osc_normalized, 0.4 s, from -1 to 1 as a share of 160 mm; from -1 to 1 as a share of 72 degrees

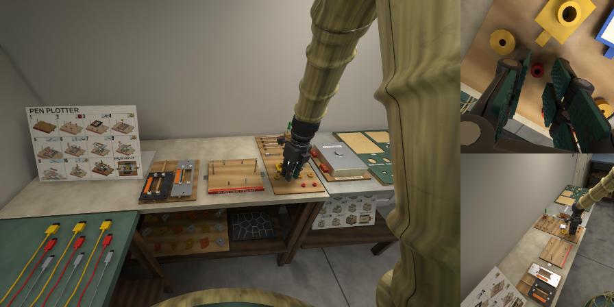R 623 -270 44, 0 0 -100, 37 -93 0, 25. Base. Head -3 39. Camera 135 -4 550, 78 -4 -63, -5 -100 0

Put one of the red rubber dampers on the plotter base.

[-0.002, -0.001, -0.073, 0.000, 0.000, 0.000, 0.55, 0.000, 0.000, 0.000, 0.000, 0.000]
